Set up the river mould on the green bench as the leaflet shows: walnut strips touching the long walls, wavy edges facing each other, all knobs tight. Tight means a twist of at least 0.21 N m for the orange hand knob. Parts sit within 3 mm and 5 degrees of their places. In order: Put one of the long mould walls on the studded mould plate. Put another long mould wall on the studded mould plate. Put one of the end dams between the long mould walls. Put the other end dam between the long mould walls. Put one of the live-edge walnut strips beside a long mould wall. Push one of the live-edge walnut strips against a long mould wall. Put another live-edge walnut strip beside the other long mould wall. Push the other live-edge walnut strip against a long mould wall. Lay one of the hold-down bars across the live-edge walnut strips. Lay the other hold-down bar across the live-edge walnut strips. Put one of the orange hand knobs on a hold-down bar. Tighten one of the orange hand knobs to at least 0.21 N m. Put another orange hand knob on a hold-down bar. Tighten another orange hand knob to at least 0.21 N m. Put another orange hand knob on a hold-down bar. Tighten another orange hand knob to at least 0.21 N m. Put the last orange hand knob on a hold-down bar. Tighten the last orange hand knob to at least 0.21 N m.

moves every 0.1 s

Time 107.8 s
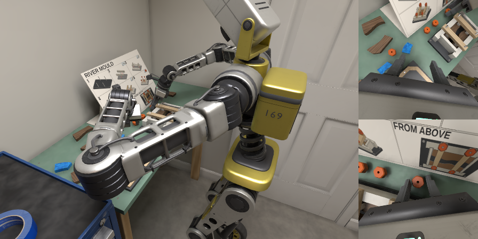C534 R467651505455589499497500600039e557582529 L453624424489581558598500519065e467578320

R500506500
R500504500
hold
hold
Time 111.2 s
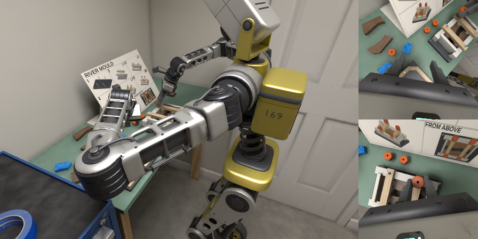C534 R477636492455589498496500600029e562576531 L453624424489581558598500519065e467578320

R500505500
R500504500
hold
hold
R500501500500500500514
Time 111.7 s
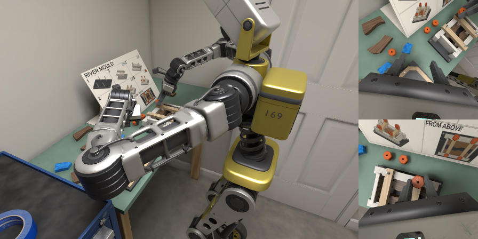C534 R477637492455589498496500600029e562577531 L453624424489581558598500519065e467578320

hold
hold
hold
R500500500500491499500e501493501
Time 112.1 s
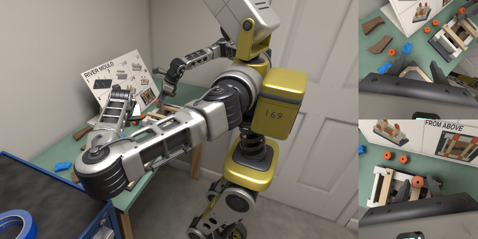C534 R477638492455589497494500600043e562577531 L453624424489581558598500519065e467578320

R500500499501474498500
R501500500501462496500
R501500499502458495500
R500499499503457495500
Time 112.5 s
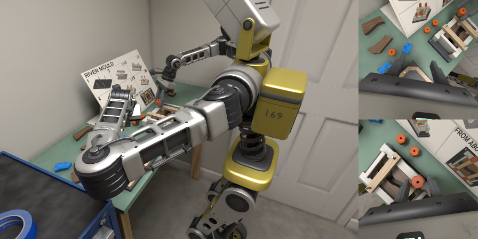C534 R477638492468592478442500582043e561574531 L453624424489581558598500519065e467578320

R501499499504454495500
R501500499506450495500
R501500499508448496500
R501499500509448498500e472494489
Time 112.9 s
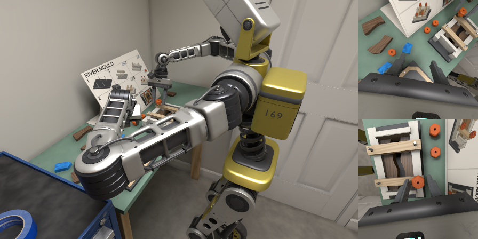C534 R478637491494596473402500520043e551574528 L452624424489581558598500519065e467578320

R501500500509448499500
R501500501510448501500
R501500501509448503500
R500500501508448504500
